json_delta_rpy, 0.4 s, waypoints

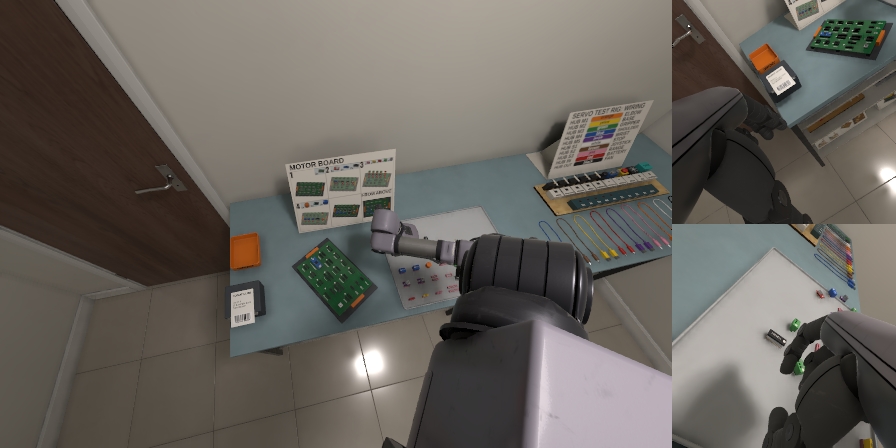R 148 -543 87, 1 -1 -100, -82 -58 0, 19, tips 15 23 109, 23 70 110, 5 43 74, -11 40 66, -27 38 59. L 346 279 369, -23 8 -97, -55 81 20, 96, tips 15 12 123, 26 -105 124, 5 -106 125, -16 -106 122, -40 -102 103. Base. Head -64 60. Camera 189 -60 935, 22 -45 -87, -90 -44 0

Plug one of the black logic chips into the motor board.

{"right": {"position": {"x": -96.9, "y": -76.6, "z": -16.2}, "rotation": {"roll": 0.6, "pitch": 0.4, "yaw": -8.8}, "grip": 0.19, "thumb": {"thumb_x": 0.1, "thumb_y": -0.2, "thumb_z": 0.0}, "index": {"index_x": 0.0, "index_y": -0.6, "index_z": -0.1}, "middle": {"middle_x": 0.0, "middle_y": 0.0, "middle_z": 0.1}, "ring": {"ring_x": -0.3, "ring_y": 0.8, "ring_z": -0.7}, "little": {"little_x": -0.2, "little_y": -0.1, "little_z": 0.1}}, "left": {"position": {"x": 0.0, "y": 0.4, "z": 0.1}, "rotation": {"roll": 0.1, "pitch": 0.0, "yaw": 0.0}, "thumb": {"thumb_x": -0.1, "thumb_y": 0.0, "thumb_z": 0.0}}, "base": {"forward": 0.1, "left": 0.0, "turn_left": 0.0}}
